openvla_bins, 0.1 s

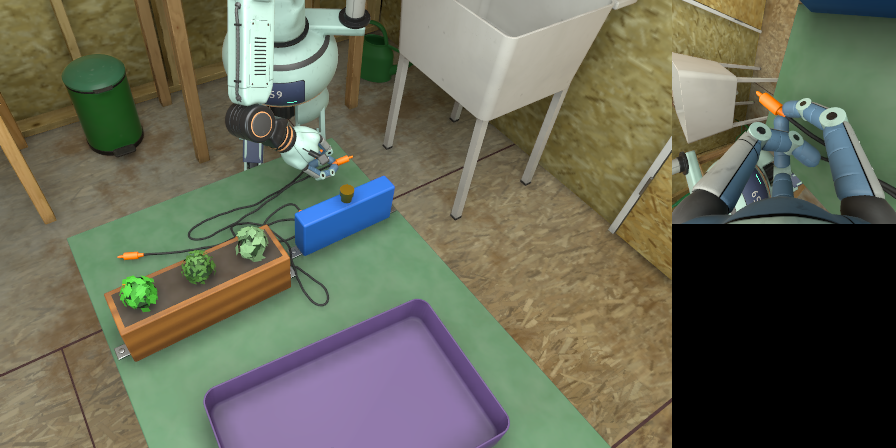R -9 -139 1237, 62 23 75, -71 56 42, 15, tips 0 28 101, 12 0 144, -6 0 141. Base. Camera 1723, 4 -64 -77

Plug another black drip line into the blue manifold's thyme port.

131 127 128 133 144 147 22 128 128 128 128 128 128 128 128 128 128 128 128
